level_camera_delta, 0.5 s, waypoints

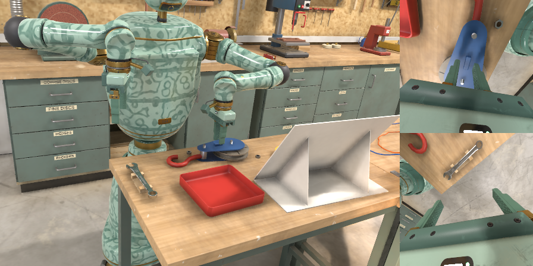R -200 378 985, 1 100 0, 3 0 -100, 110. L 117 548 1229, 0 100 0, -46 0 89, 29. Base. Camera 622, 3 40 92, 100 -8 0

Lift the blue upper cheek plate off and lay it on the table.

R500500500 L500513500500500500500 B500500500
